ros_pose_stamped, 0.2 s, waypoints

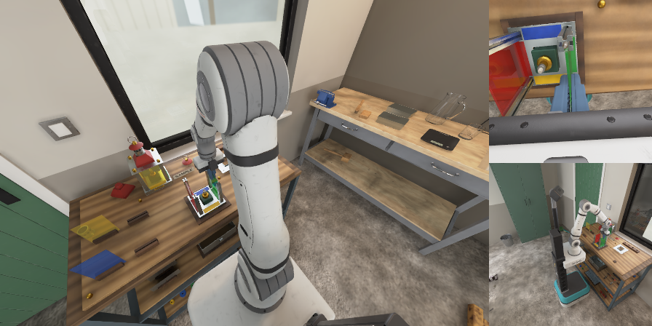R 461 -37 168, 0 0 -100, 5 -100 0, 2. Base. Camera -8 105 707, 60 -39 -70, -55 -83 0
pose: {position: {x: 0.4612, y: -0.0368, z: 0.1683}, orientation: {x: 1.000, y: 0.027, z: -0.001, w: 0.000}}
gripper: {position: 0.0024}
base: {forward: 0.0000, left: 0.0000, turn_left: 0.000}

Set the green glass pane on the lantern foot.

pose: {position: {x: 0.4613, y: -0.0368, z: 0.1571}, orientation: {x: 1.000, y: 0.027, z: 0.000, w: 0.000}}
gripper: {position: 0.0004}
base: {forward: -0.0002, left: 0.0000, turn_left: -0.001}
